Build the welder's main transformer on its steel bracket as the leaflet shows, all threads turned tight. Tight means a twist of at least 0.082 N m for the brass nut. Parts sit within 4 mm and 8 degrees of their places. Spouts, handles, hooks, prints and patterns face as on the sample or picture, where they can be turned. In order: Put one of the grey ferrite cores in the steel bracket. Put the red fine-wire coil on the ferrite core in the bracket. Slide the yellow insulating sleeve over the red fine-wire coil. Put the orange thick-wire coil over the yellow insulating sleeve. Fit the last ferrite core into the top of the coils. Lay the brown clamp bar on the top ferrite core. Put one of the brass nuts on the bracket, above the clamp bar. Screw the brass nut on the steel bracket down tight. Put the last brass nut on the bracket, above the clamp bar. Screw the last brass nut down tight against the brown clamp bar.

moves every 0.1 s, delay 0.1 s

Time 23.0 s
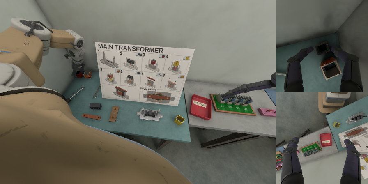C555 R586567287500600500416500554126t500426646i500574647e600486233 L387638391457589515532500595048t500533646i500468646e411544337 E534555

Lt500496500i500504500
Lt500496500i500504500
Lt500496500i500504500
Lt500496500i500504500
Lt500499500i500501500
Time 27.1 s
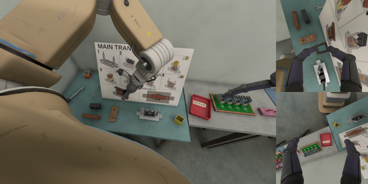C555 R585567287500600500416500554126t500426646i500574647e599486234 L486611329458589517536500593031t500524645i500476646e479510331 E534555

L520496497
L511497498
L504498498500501500500
hold
L499499499
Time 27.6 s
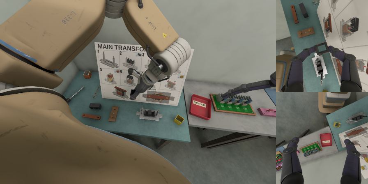C555 R585567287500600500416500554126t500426646i500574647e599486234 L495609328458589517537500593031t500524645i500476646e486510326 E534555

hold
B500497500
B500487499
B499472497
B499458496
B499451496
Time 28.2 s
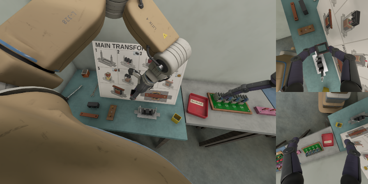C555 R586566286501600499416501554126t500426646i500574647e600486233 L496610327458589517537500593031t500524645i500476646e486510325 E534555

B499451496
B499461497
B500475498
hold
hold
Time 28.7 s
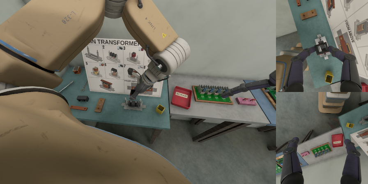C554 R584567288500600500416500554126t500426646i500574647e596486236 L494609329458589517537500593031t500524645i500476646e483510328 E534555

hold
hold
hold
hold
hold
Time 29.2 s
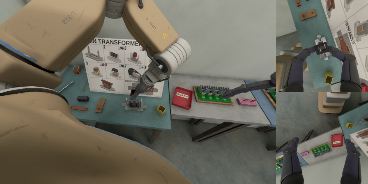C555 R585567287500600500416500554126t500426646i500574647e599486234 L495609328458589517537500593031t500524645i500476646e486510326 E534555

hold
L498504500
L499510500
L500518500
L500525500
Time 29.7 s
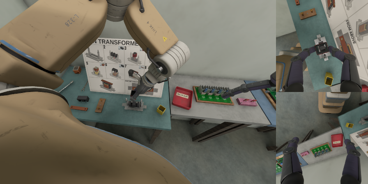C555 R585567287500600500416500554126t500426646i500574647e600486233 L495612328458589517537500593031t500524645i500476646e487512326 E534555

L499527499
L499524499
L499518499500500499500
L499511499
L499504499
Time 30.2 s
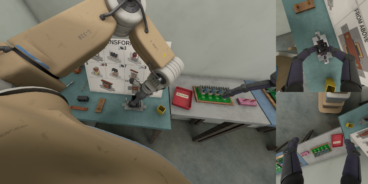C555 R585567287500600500416500554126t500426646i500574647e599486233 L495625328458589517537500593031t500524645i500476646e490522327 E534555

hold
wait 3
L498499500
hold
hold
hold
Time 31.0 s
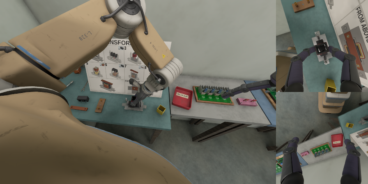C555 R585567287500600500416500554126t500426646i500574647e599486233 L495626329458589517537500593031t500524645i500476646e490523327 E534555

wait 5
L498502499500499500500
L498505500500498500500
L498507500
L498506499
L499506499
L499507499
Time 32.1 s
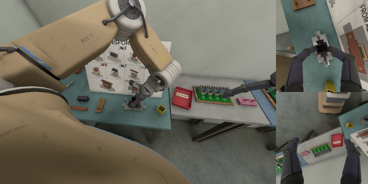C555 R585567287500600500416500554126t500426646i500574647e599486233 L494628329458589516535500594031t500524645i500476646e490525327 E534555

L499510499
L499512499
L499509499
L499505499
L499502499
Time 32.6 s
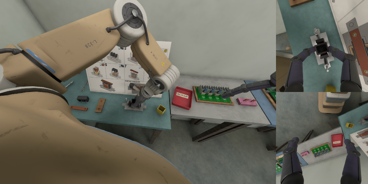C555 R585567287500600500416500554126t500426646i500574647e599486233 L494634329458589516535500594031t500524645i500476646e491530327 E534555

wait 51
Lt500491498i500515496
Lt500498499i500504499
Lt500502500i500499500
Lt500503500i500497500
Lt500505500i500495500
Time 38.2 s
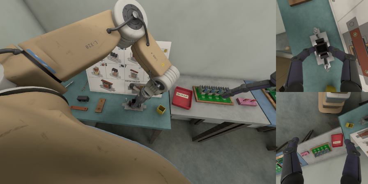C555 R585567287500600500416500554126t500426646i500574647e599486234 L494634329458589516535500594033t500525645i500475646e491530327 E534555

Lt500506500i500494500
Lt500505501
L499499499t500502501
L499497499i500499501
L499491499
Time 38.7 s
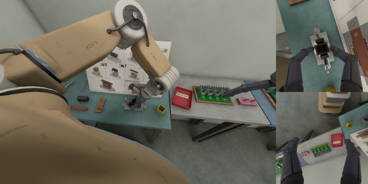C555 R585567287500600500416500554126t500426646i500574647e599486233 L494635329458589516535500594046t500532646i500469646e491530327 E534555

L499482500
L499471500
L500464499500499500500t500502500i500498500e495472499
L504466498500495498500e495474498
L511475496501489496500
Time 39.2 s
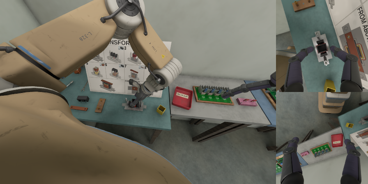C555 R585567287500600500416500554126t500426646i500574647e599486233 L495624329458589516535500594047t500532646i500468647e489522328 E534555

L521490494502481493500
L530501493502474490500
L534508491502470488500
L534509491503469487500
L534509490503469487500
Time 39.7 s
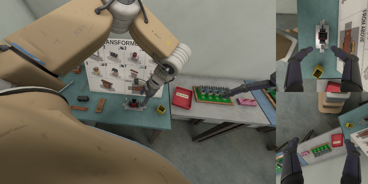C555 R585567287500600500416500554126t500426646i500574647e599486234 L507620326467594505500494600050t500533646i500467647e488520328 E534555

L533509491503470487500
L534510490503469487500
L534509491503470487500
L531508491503472488500
L527507492503476489500
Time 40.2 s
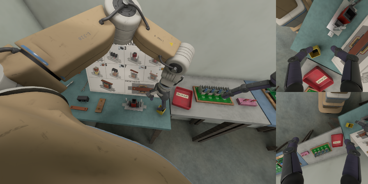C555 R585567287500600500416500554126t500426646i500574647e599486233 L526626321488599498446495584050t500533646i500467647e488529329 E534555

L519505494502482492500
L510502496501489495500
L504500498
hold
L499499499500500499500
